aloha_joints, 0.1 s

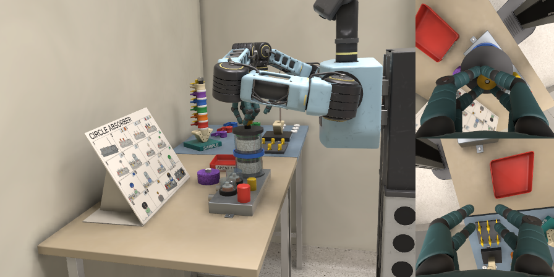R joints 63 75 -40 127 -81 113 -122, 362 -299 219, 1 1 -100, 99 -11 1, 33, tips 19 -25 131, 19 25 131, -19 25 131, -19 -25 131. L joints 99 5 -80 94 -80 100 -131, 369 -70 224, -1 0 -100, -75 67 0, 0, tips 22 0 125, 19 -12 129, -19 -9 129, -19 16 131. Torso joints 700. Base. Camera 69 1327 506, 29 -93 -23, -96 -29 -5
[1.725, 0.089, -1.388, 1.637, -1.396, 1.748, -2.290, 0.00, 0.022, 0.000, 0.125, 0.019, -0.012, 0.129, -0.019, -0.009, 0.129, -0.019, 0.016, 0.131, 1.096, 1.302, -0.690, 2.219, -1.417, 1.968, -2.135, 0.30, 0.019, -0.025, 0.131, 0.019, 0.025, 0.131, -0.019, 0.025, 0.131, -0.019, -0.025, 0.131, 0.700, 0.000, 0.000, 0.000]

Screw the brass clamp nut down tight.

[1.724, 0.094, -1.389, 1.647, -1.396, 1.750, -2.292, 0.36, 0.020, 0.032, 0.131, 0.019, -0.026, 0.132, -0.019, -0.026, 0.131, -0.019, 0.026, 0.131, 1.099, 1.296, -0.691, 2.219, -1.418, 1.972, -2.129, 0.30, 0.018, -0.026, 0.130, 0.019, 0.026, 0.131, -0.019, 0.024, 0.131, -0.019, -0.024, 0.131, 0.700, 0.000, 0.000, 0.000]
